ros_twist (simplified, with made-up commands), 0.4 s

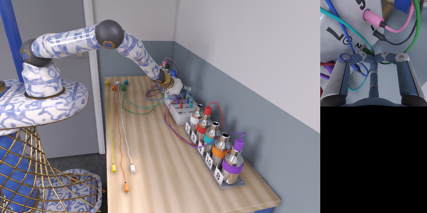R 749 65 95, 76 35 -55, 52 20 83, 0, tips 0 -7 131, 8 4 133, -6 5 133. Base. Camera 320 -914 559, 25 85 -47, 97 -25 6

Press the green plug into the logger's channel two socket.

twist: {linear: {x: 0.000, y: 0.000, z: -0.033}, angular: {x: 0.00, y: 0.00, z: 0.00}}
gripper: {position: 0.000}
thumb: {thumb_x: 0.000, thumb_y: 0.000, thumb_z: 0.000}
index: {index_x: -0.003, index_y: 0.000, index_z: -0.001}
middle: {middle_x: 0.000, middle_y: 0.000, middle_z: 0.000}
cmd_vel: {linear: {x: 0.000, y: 0.000}, angular: {z: -0.002}}
